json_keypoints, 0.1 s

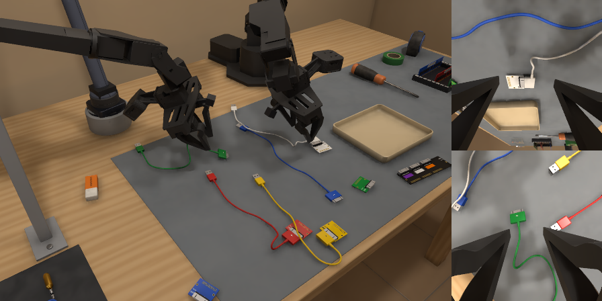R 268 69 56, 22 32 -92, 64 -76 -11, 39. L 376 242 52, 14 35 -93, -93 36 0, 64. Camera 740 -326 498, -58 55 -61, 69 72 -1
{"right": {"points": [241.5, 30.9, 167.1, 249.0, 91.3, 59.6, 286.7, 46.7, 53.2]}, "left": {"points": [359.3, 199.9, 162.7, 336.5, 257.3, 51.5, 415.4, 227.1, 51.8]}}

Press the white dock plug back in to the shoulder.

{"right": {"points": [247.8, 55.8, 160.1, 251.6, 111.1, 49.6, 293.2, 69.6, 46.0]}, "left": {"points": [376.9, 221.2, 158.6, 351.5, 276.1, 46.7, 431.6, 249.4, 47.3]}}
